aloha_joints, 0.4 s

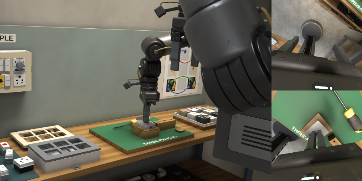R joints 97 34 -115 80 -71 10 93, 591 -327 945, 0 0 -100, 68 -73 0, 8. L joints 147 -4 -101 114 -47 45 -140, 312 -48 1228, 0 0 -100, 0 -100 0, 110. Torso joints 785. Camera -69 762 1344, 54 -81 -22, -82 -56 7
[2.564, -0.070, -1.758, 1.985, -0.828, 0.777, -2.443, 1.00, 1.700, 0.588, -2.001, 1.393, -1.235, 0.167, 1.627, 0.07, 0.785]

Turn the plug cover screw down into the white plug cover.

[2.560, -0.071, -1.760, 1.986, -0.827, 0.772, -2.443, 1.00, 1.674, 0.594, -1.957, 1.376, -1.259, 0.149, 2.584, 0.00, 0.787]
